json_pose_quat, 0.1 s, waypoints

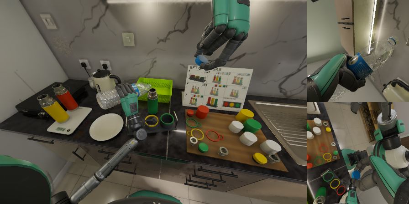R 388 -66 458, 27 33 -91, -79 -46 -40, 23, tips 16 27 124, 23 66 125, 7 66 125, -10 43 56, -22 42 51. L 478 229 254, 65 76 1, -22 20 -96, 39, tips 19 -20 123, 21 -79 125, 4 -71 128, -13 -73 121, -28 -78 109. Base. Head 10 40. Camera 99 14 552, 73 13 -67, 17 -99 -1
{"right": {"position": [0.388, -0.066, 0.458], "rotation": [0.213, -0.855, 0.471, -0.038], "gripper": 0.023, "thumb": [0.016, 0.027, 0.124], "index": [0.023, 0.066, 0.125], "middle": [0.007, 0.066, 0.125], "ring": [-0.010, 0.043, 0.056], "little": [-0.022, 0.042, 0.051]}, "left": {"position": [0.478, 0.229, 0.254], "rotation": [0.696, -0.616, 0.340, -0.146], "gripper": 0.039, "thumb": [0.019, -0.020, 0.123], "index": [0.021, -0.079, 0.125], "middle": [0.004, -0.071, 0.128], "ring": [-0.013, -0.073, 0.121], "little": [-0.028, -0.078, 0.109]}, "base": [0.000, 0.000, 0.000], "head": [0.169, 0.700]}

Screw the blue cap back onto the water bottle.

{"right": {"rotation": [0.214, -0.853, 0.475, -0.037], "gripper": 0.008, "thumb": [0.017, 0.047, 0.118], "index": [0.022, 0.055, 0.122], "middle": [0.007, 0.056, 0.122], "little": [-0.022, 0.041, 0.052]}, "left": {"rotation": [0.696, -0.615, 0.342, -0.142], "gripper": 0.025, "thumb": [0.020, -0.063, 0.107], "index": [0.020, -0.061, 0.122], "middle": [0.005, -0.049, 0.119], "ring": [-0.012, -0.070, 0.120], "little": [-0.027, -0.076, 0.109]}, "head": [0.168, 0.691]}
